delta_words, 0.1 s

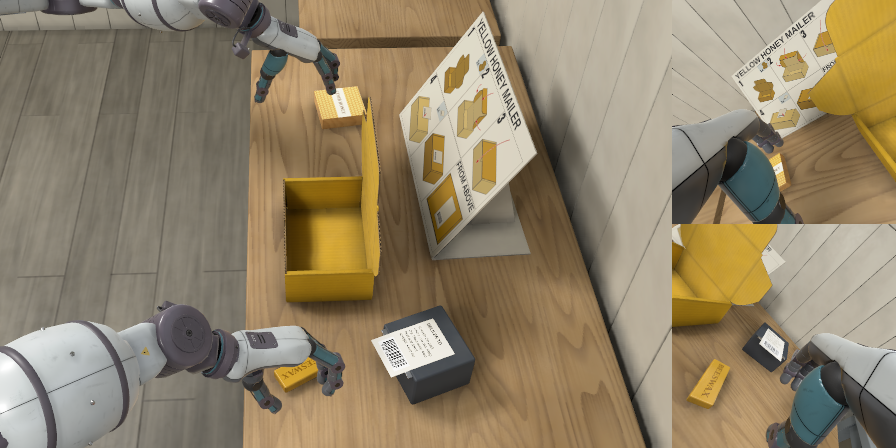R -34 1077 649, 29 95 -8, 90 -24 36, 61, tips 21 17 153, 30 98 155, 6 98 155. L -59 1015 1283, -2 100 9, -97 0 -26, 119, tips 22 12 152, 30 -128 154, 6 -129 154. Base. Camera 1197, 1 74 68, 100 -2 0

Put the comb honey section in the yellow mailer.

R right 9 down 7 away 14 ccw 9 tipleft 1 close 1t500501500i500500500m500500500 L right 14 down 13 away 24 tipaway 1t500500500i500500501m500500500 B500500500
